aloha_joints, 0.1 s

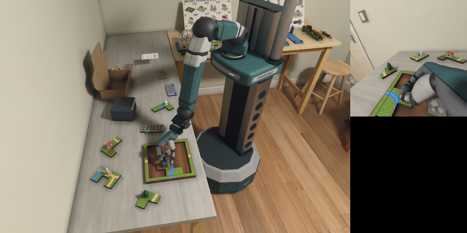R joints -22 61 103 -41 63, 645 271 36, 29 69 -66, 91 -41 -3, 7, tips 15 30 125, 16 60 125, 7 44 65. Torso joints 682. Base. Camera 923 820 863, -38 -64 -67, -85 53 -3
[-0.377, 1.066, 1.796, -0.714, 1.106, 0.07, 0.015, 0.030, 0.125, 0.016, 0.060, 0.125, 0.007, 0.044, 0.065, 0.682, 0.000, 0.000, 0.000]

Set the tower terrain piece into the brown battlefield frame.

[-0.376, 1.067, 1.795, -0.714, 1.106, 0.11, 0.015, 0.027, 0.125, 0.016, 0.063, 0.126, 0.007, 0.044, 0.064, 0.682, 0.000, 0.000, 0.000]
